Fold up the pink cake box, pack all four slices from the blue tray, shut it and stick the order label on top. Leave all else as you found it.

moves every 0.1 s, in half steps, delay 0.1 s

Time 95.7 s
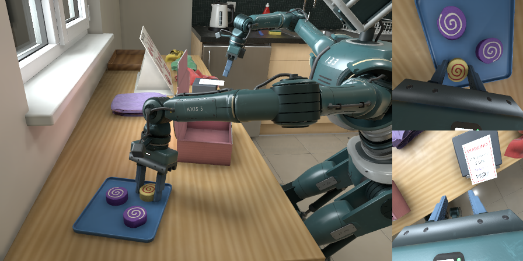C526 R538584573476597505522500598050e615530611 L475614404487597480416500554046e549544383

L500442500
L500446500500500500496
L502448502
L515436513500504498500e510470498
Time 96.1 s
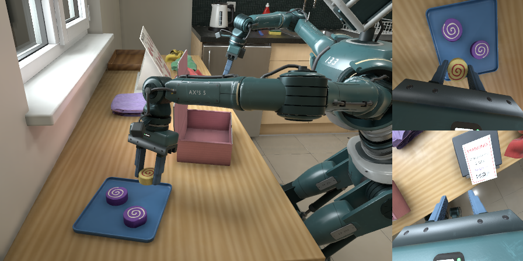C526 R538584573476597505522500598050e615530611 L476602404486597480416499554044e551540383

L531422528500510498497e519462492
L556422549500516500500e527466482
L580436566500520500500e530474477
L590444576500522500500e527476482
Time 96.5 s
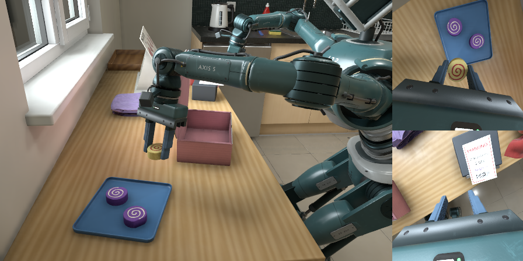C526 R538584573476597505522500598050e615530611 L485586412485597481421500561043e556533379

L593446580500522498500e522474489
L595448580500524498500e516472499
L596450582500524498500e511470506
L596448582502524498500e507468513
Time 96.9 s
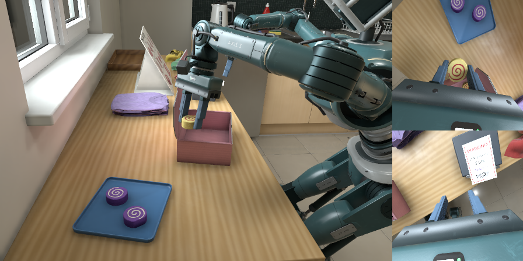C526 R538584573476597505522500598050e615530611 L505575429481597483433500574043e560527378

L594450582502524498500e501464522
L576468584500526498500e491464533
L552490589500528498500e479470545
L514526593502530498500e464486559
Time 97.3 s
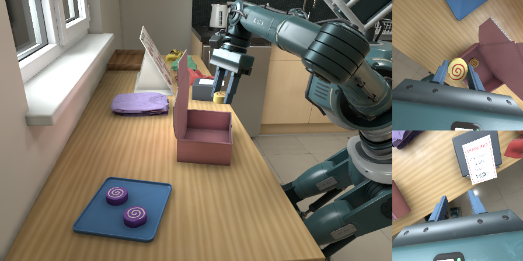C526 R538584573476597505522500598050e615530611 L523566447479597487448500585043e558519385

L482556596502532500500e451502568
L462574598502532500500e445516575
L456580600502532500500e444524582
L456580600502534500500
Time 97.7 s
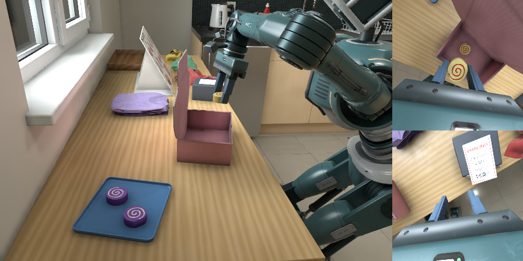C526 R538584573476597505522500598050e615530611 L520576465477597491466500594043e550520397

L459574593502532500500
L468558570502524502500
L479538545502516502500
L489520523
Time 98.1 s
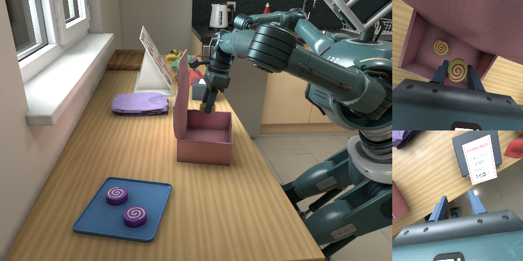C526 R538585573476597505522500598050e615530611 L512591484476597496488501599043e541527413

hold
hold
hold
L493510504500518502500
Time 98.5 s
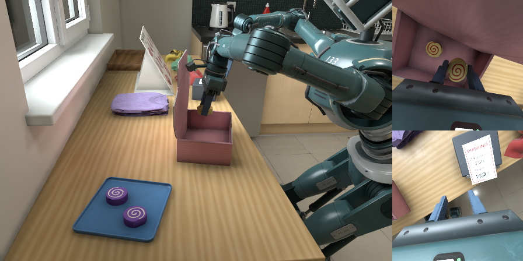C526 R538584573476597505522500598050e615530611 L510593487476597498491500600043e539529416

L487526507500534502500
L491556506500526500500e492526500
L497578503500510500500e489532506
L500584502e488536509
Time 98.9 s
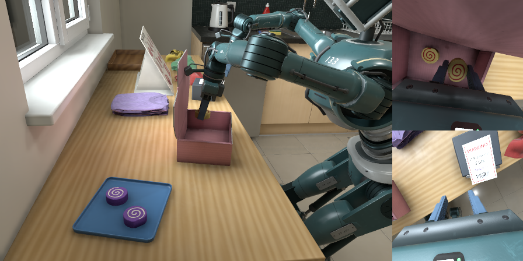C526 R538584573476597505522500598050e615530611 L508602488476597502508500600043e538534416

L500576500e490534508
L500554500
L500530500
L500512500
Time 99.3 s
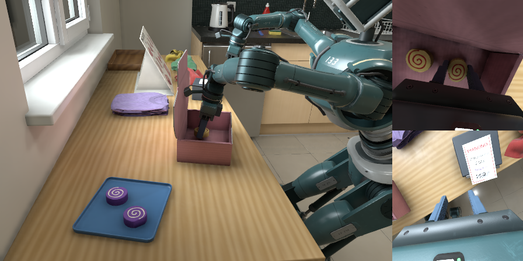C526 R538584573476597505522500598050e615530611 L508616488476597502509500600043e536540417

hold
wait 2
L500500500500500500523
hold
hold
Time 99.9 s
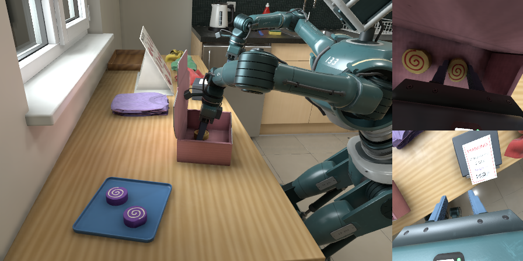C526 R538584573476597505522500598050e615530611 L508617488475597502509500600043e536540417

hold
hold
hold
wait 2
L500476500
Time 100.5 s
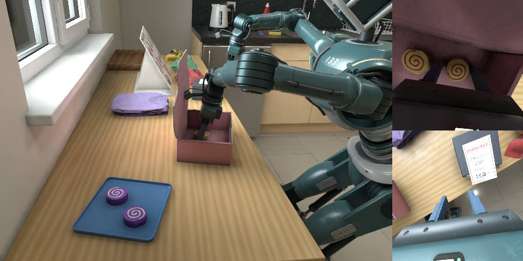C526 R538584573476597505522500598050e615530611 L508617488475597502509500600066e536540417

L500434500
L500404500
L500398498e516450490
L504422491
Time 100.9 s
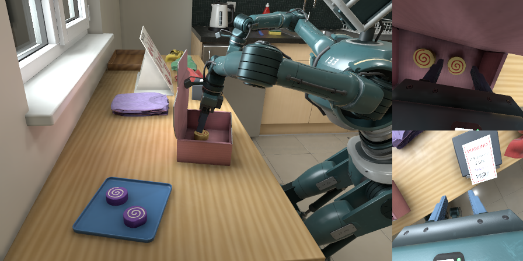C526 R538584573476597505522500598050e615530611 L508602488475597502509500600066e538532415

L513460477
L526488451500498498500
L541492424500494500500
L552488403500494500500
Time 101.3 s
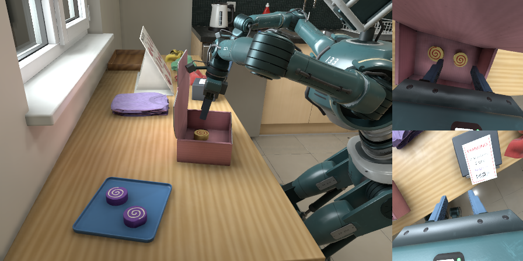C526 R538585573476597505522500598050e615530611 L513594480476597502507500600066e542529404

L557488395500494500500e552496399
L558488391498492498500
L558486391498492498500
L548488393498494500500
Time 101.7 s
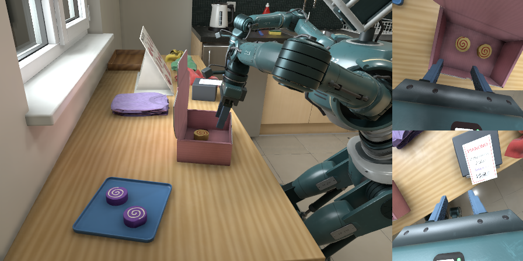C526 R538584573476597505522500598050e615530611 L525591458475597501502500600066e555531381

L529492399500494500500
L493496410500492498500
L447500424498494498500e537526463
L412504435498496498500e514512487
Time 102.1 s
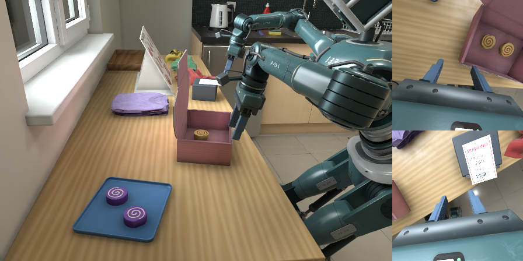C526 R538584573476597505522500598050e615530611 L528589437476597500497499600066e568539366

L395506439498494500500e496506501
L387508443e484506510
L385508443498496502500e479500515
L385506443500494502500e472496522
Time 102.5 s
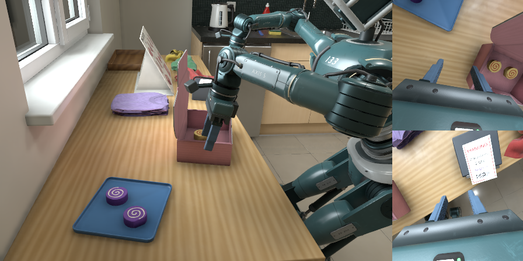C526 R538584573476597505522500598050e615530611 L505591424476597499494500600066e566540367

L385504443500494502500e464494530
L385508443
L385508443498496502500
L390510444498494502500
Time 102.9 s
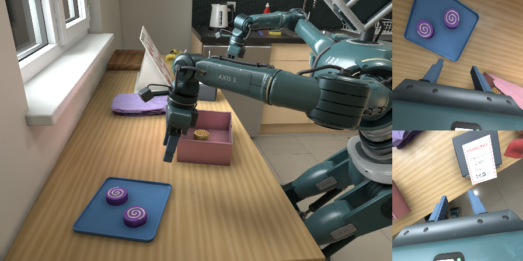C526 R538584573476597505522500598050e615530611 L484592413477597498491499600066e560539373

L395514449
L411530458498496502500
L438554470
L463566481
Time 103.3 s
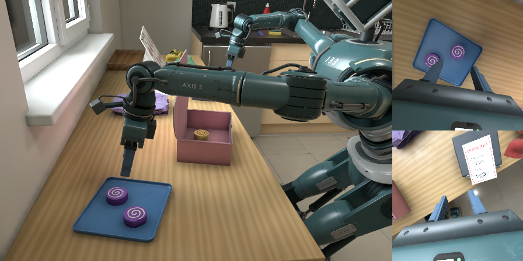C526 R538584573476597505522500598050e615530611 L461597401477597497487500599066e546544387

L482558494e487522515
L494540501
hold
hold
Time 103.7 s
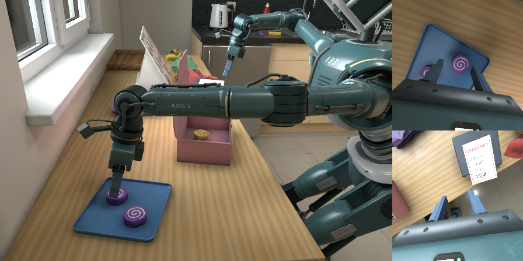C526 R538584573476597505522500598050e615530611 L457607400476597497487500599066e545548389

L500500500
hold
L498506502
L495514507
